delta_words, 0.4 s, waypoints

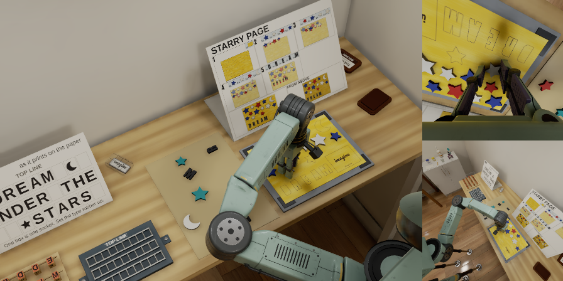R 165 1266 843, 0 100 0, -64 0 -77, 31. Base. Camera 2147, -4 80 60, 100 5 0

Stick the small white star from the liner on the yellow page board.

R down 1 tipaway 0 open 15 B500500500
